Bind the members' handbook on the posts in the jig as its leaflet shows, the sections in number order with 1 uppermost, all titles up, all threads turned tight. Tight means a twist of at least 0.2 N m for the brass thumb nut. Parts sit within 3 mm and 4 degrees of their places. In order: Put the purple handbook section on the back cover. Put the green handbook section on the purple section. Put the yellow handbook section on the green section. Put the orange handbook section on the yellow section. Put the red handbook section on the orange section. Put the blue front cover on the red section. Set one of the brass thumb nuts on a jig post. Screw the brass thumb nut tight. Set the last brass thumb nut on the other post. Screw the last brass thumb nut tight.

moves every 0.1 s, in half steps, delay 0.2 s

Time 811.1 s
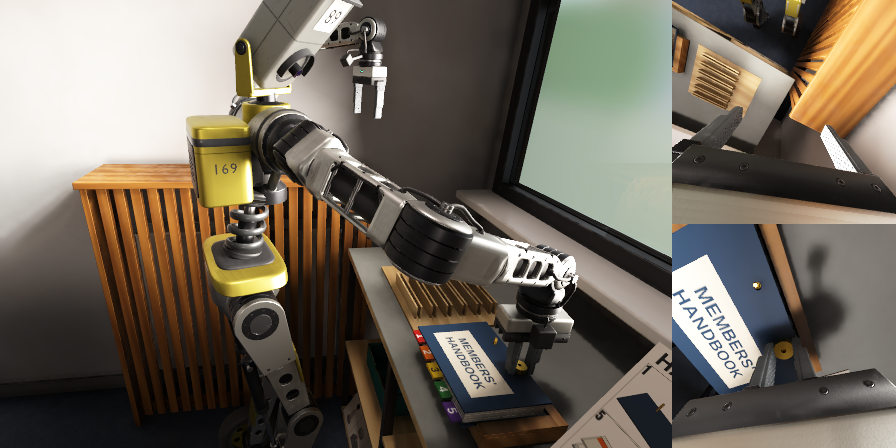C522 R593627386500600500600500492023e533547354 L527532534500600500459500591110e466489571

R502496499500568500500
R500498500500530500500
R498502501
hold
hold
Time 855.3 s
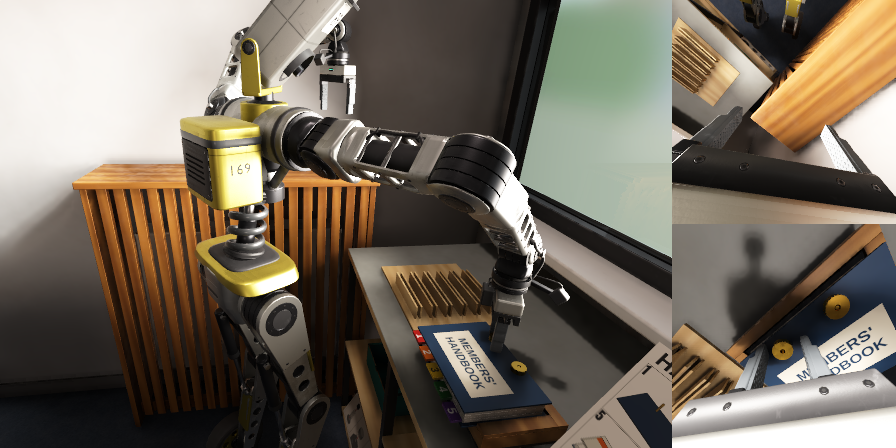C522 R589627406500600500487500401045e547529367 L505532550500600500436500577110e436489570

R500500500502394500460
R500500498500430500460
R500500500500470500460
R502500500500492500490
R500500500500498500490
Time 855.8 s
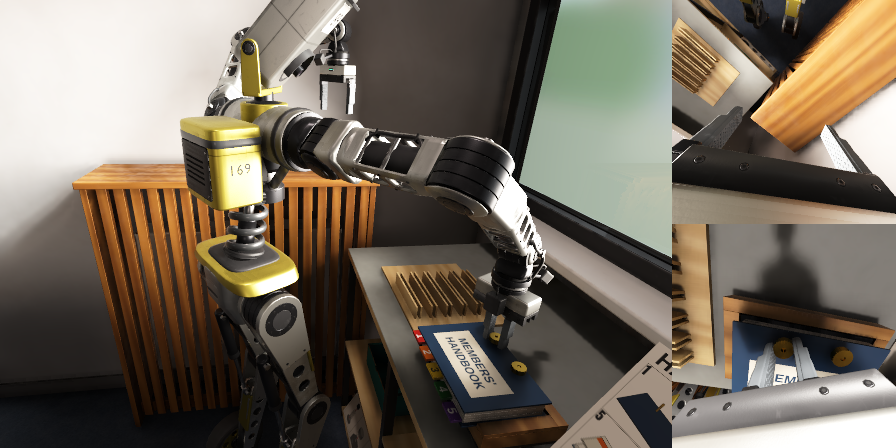C522 R589627406500600500557500418024e546530366 L505532550500600500436500577110e436489569

R500500500500500500490
hold
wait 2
R500500500500546500500
R500500500500594500500
R502500500500612500500
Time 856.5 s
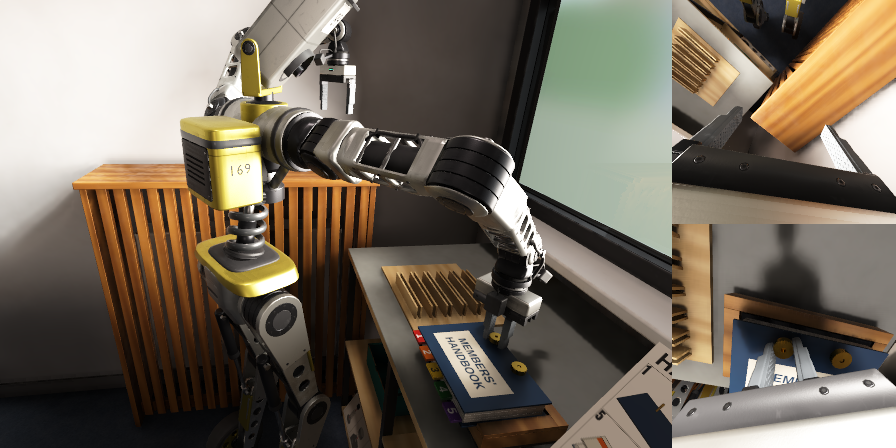C522 R589627406500600500547500412024e546530366 L505532550500600500436500577110e436489569

R502500500500612500500
R502500498500612500500
R502500498500612500500
R501500496498612500500
R501500496498614500500
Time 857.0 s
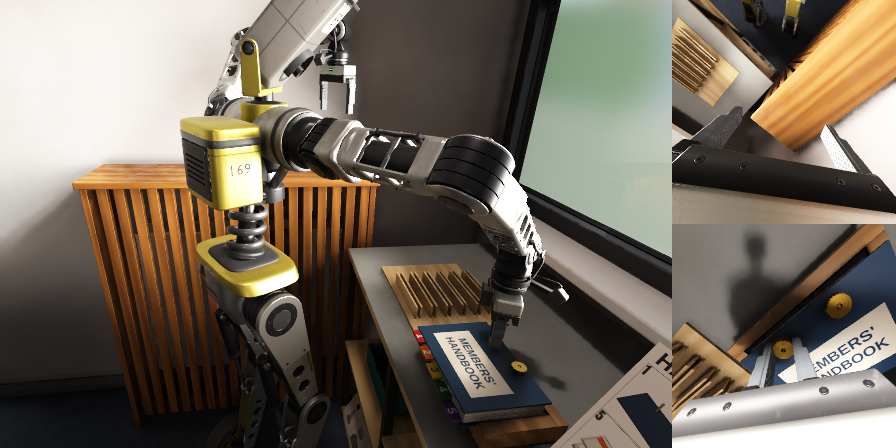C522 R589627406500600501448500414024e547530366 L505532550500600500436500577110e436489569

R501498496500614500500
R499498494498612500500
R499498494498612500500
R497498494498614500500
R497498496500614502500
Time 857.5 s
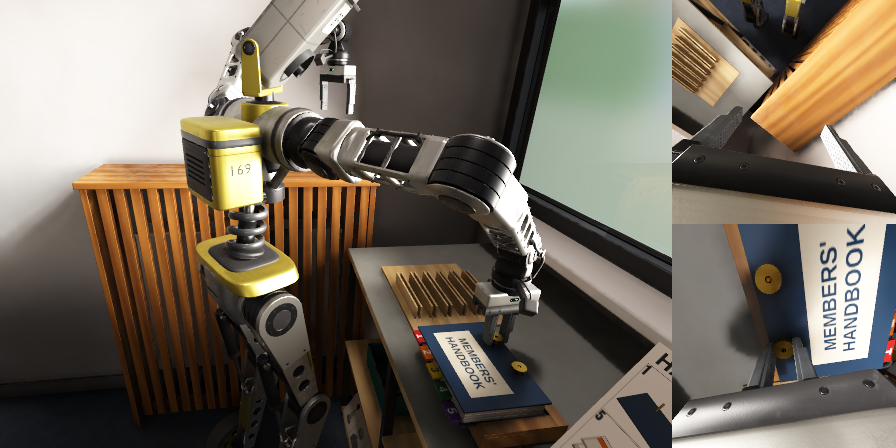C522 R590627407500600501400500491024e547529367 L505532550500600500436500577110e436489569

R497498496500612502500e495506495
R497498496500612502500
R497498496500612502500
R497498496500614502500
R498498498500614502500
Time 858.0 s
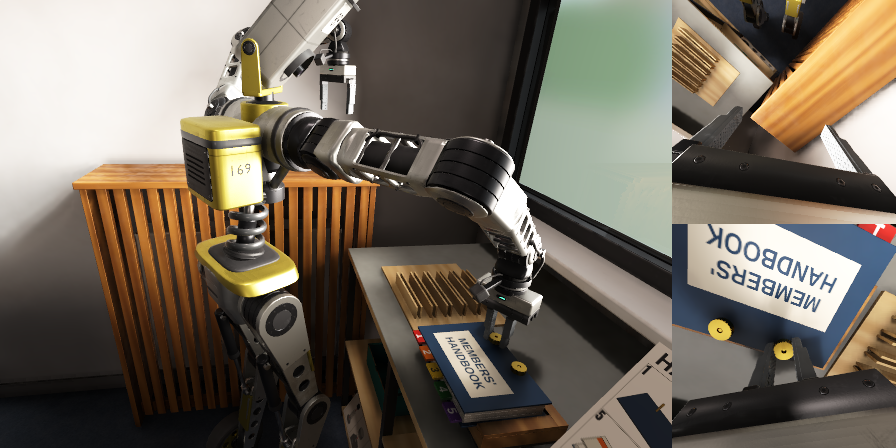C522 R590627406501600500442500581023e546530366 L505532550500600500436500577110e436489569

R498498498500612502500
R498498498500612502500
R498498498500614502500
R498498498500614500500
R498498498500612500500
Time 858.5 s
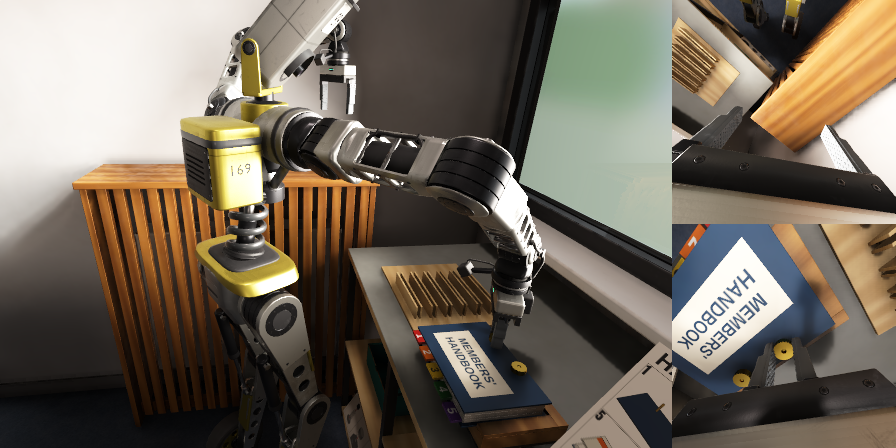C522 R590627406500600500541500591023e547530366 L505532550500600500436500577110e436489569

R498498498500612500500
R498498498502612500500
R498498498502612500500
R498498498500614500500
R498498498500606500522
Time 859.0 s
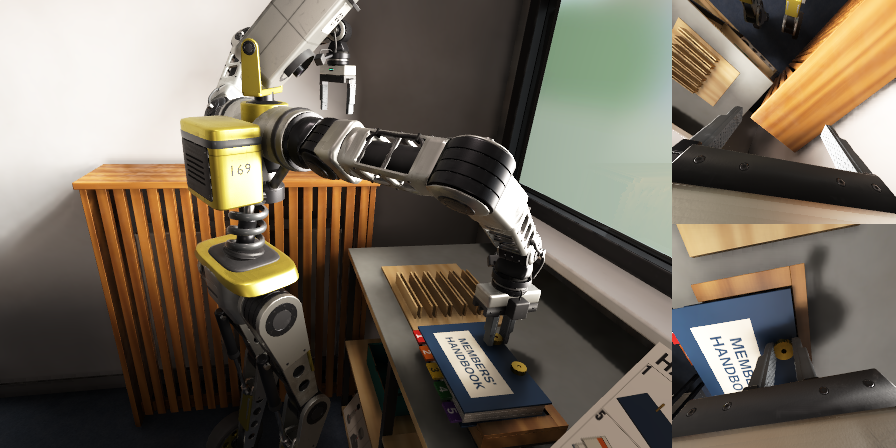C522 R590627406500600500599500512023e547530366 L505532550500600500436500577110e436489569

R498498498500570500500
R498498500500530500500
R500500500500508500500
hold
hold
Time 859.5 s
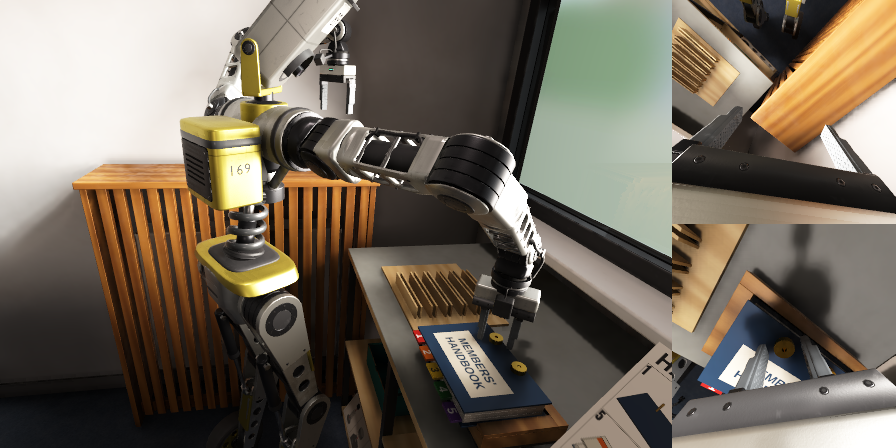C522 R589627406500600500586500450045e547529366 L505532550500600500436500577110e436489569

hold
R500500500500454500500e495506495
R500500500500408500500
R500500502500388500500
R500500500500388500500
R500500502500388500500
